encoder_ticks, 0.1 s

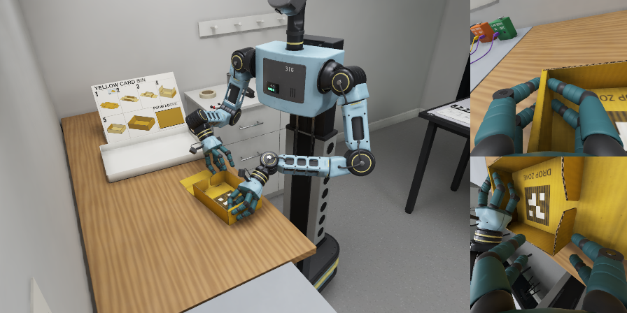R joints 0 20 -13 119 58 -91 124, 379 -75 67, 4 67 -74, -5 -74 -67, 66, tips 19 -41 131, 19 41 131, -19 42 131, -19 -42 131. L joints 9 27 -52 109 -36 -63 149, 511 116 35, 89 7 -44, -4 -97 -23, 4, tips 19 5 126, 19 -15 131, -19 -9 129, -19 10 128. Torso joints 730. Base. Camera 1099 745 753, -60 -62 -50, -70 71 -4
2044,2277,1898,3406,2707,1016,3461,66,19,-41,131,19,41,131,-19,42,131,-19,-42,131,2150,2360,1452,3283,1641,1331,3741,4,19,5,126,19,-15,131,-19,-9,129,-19,10,128,730,0,0,2048

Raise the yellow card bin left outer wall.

2052,2308,1962,3377,2754,1000,3434,44,19,-29,131,19,29,131,-19,30,131,-19,-30,131,2147,2355,1445,3268,1609,1340,3759,0,19,-3,122,19,16,112,-19,13,116,-19,-14,114,729,0,0,2048
